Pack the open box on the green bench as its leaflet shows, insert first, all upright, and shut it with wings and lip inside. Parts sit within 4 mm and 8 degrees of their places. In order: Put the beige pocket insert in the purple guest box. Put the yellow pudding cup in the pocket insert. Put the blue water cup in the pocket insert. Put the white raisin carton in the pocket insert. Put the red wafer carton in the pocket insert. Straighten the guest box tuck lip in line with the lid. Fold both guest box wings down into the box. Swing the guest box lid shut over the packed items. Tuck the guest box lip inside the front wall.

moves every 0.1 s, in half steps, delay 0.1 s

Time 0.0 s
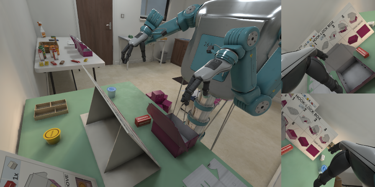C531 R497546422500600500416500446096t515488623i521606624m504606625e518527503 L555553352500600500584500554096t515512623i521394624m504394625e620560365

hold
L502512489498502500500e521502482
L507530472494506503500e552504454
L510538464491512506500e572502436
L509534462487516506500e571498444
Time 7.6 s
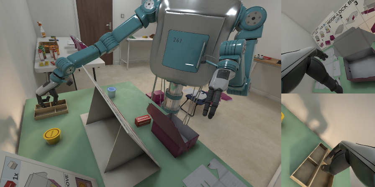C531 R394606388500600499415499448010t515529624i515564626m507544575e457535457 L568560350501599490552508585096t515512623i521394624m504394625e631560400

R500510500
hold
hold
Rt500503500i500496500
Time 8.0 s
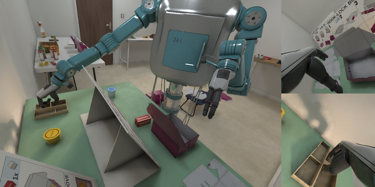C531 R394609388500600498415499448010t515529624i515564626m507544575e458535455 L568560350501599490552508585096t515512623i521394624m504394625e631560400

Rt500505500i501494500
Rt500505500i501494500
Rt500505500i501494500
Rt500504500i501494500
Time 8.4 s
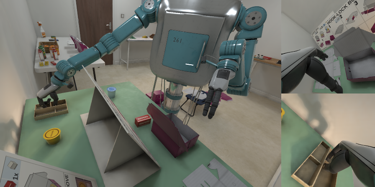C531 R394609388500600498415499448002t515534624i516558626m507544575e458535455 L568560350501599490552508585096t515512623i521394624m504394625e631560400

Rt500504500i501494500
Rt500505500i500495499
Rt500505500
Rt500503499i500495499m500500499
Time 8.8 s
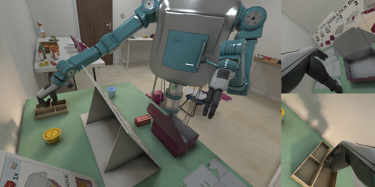C531 R394609388500600498415499448000t515538625i516553626m507544575e458535455 L568560350501599490552508585096t515512623i521394624m504394625e631560400

Rt500505498i501493498m500500497
hold
Rt500507498i501493498m500500497
Rm500500497
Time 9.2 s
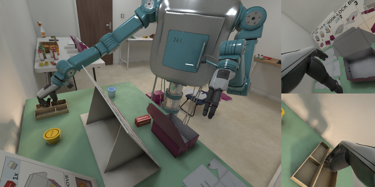C531 R394609388499600498415499448000t515537625i517551625m507544572e458535455 L568560350501599490552508585096t515512623i521394624m504394625e631560400

hold
Rm500500497
hold
R500494500
R500484500
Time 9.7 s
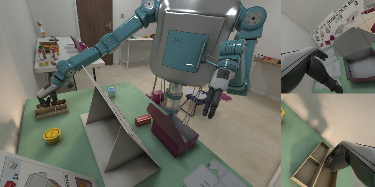C531 R394609388500600499415499448000t515537625i517551625m507544568e458535455 L568560350501599490552508585096t515512623i521394624m504394625e631560400

R500468500500496500500t501508498m500500499
R500452500500492500500
R498428500500486500500e471474540
R500408500500478498500
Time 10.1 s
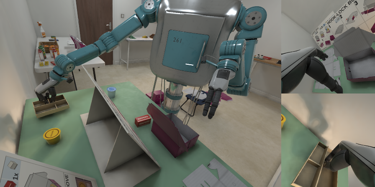C531 R394600388499600498417499444000t514538625i517551625m507544567e456534460 L568560350501599490552508585096t515512623i521394624m504394625e631560400

R506394499500474498500
R514390497501472496500
R524390496501472494500
R531390494501470494500
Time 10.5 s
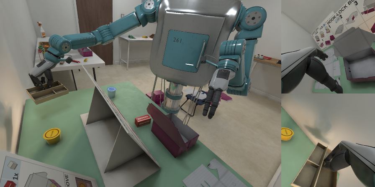C531 R396578388501600499429500430000t514538625i517551625m507544567e449526469 L568560350501599490552508585096t515512623i521394624m504394625e631560400

R538392495501470494500
R543394492501470492500
R551398491500470490500
R555402490500470490500
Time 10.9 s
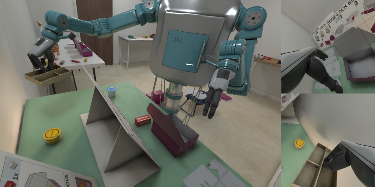C531 R405556387505600500446503416000t514538625i517551625m507544567e444518473 L568560350501599490552508585096t515512623i521394624m504394625e631560400

R567410488498470490500
R579420485499470492500
R591436485497470494500
R598450482497470496500
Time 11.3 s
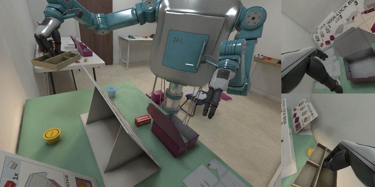C531 R421537384510599501466505406000t514538625i517551625m507544567e442513472 L568560350501599490552508585096t515512623i521394624m504394625e631560400

R604466481498472498500t503508497i501495498
R608478480496474499500e501502486
R612490479496476499500
R612498481496476501500
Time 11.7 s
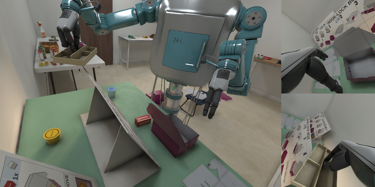C531 R443531380510599501486502401000t515539624i517552626m507544567e442513470 L568560350501599490552508585096t515512623i521394624m504394625e631560400

R612506479496476503500
R612510477498478502500
R610514478498478502500
R610516478496478503500
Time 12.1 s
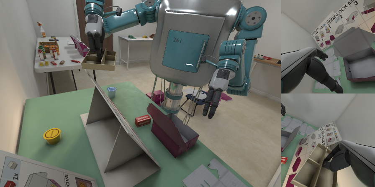C531 R468532376508600500503500400000t515539624i517552626m507544567e445517463 L568560350501599490552508585096t515512623i521394624m504394625e631560400

R610520478496480503500
R609520476498480502500
R607522474498478502500
R607526472498478502500
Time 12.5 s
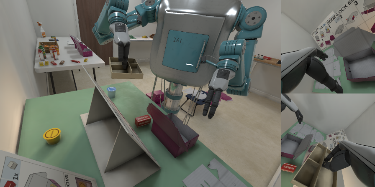C531 R491537370505600500518499402000t515539624i517552626m507544567e450523451 L568560350501599490552508585096t515512623i521394624m504394625e631560400

R605530472498480502500
R605532472498480502500
R602534471498480500500
R602536471498480500500
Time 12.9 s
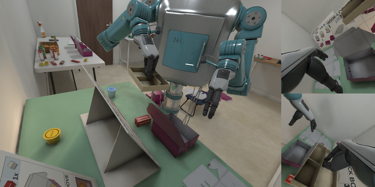C531 R514543364503600500533499406000t515539624i517552626m507544567e460528438 L568560350501599490552508585096t515512623i521394624m504394625e631560400

R600542471498480502500
R597550472500480502500
R589560475500482500500
R579572477498484500500
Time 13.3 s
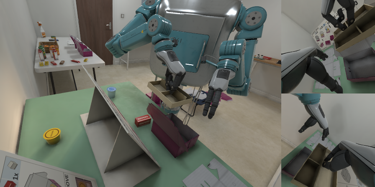C531 R535553358502600501547500412000t515539624i517552626m507544567e473532427 L568560350501599490552508585096t515512623i521394624m504394625e631560400

R560588483498488500500
R541600488498492500500
R519604494
R504600499
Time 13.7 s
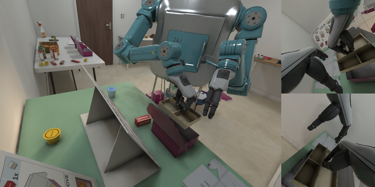C531 R547572355501600500554499416000t515539624i517552626m507544567e484538426 L568560350501599490552508585096t515512623i521394624m504394625e631560400

R496584503
R496560503
R498530500
R500510500
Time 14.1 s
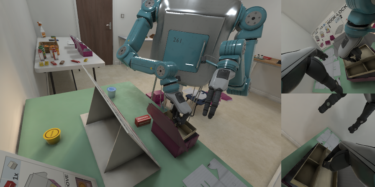C531 R547588355501600500554499416000t515539624i517552626m507544567e487544430 L568560350501599490552508585096t515512623i521394624m504394625e631560400

R500502500
hold
hold
R498508502497508494500
R499520504494516491500
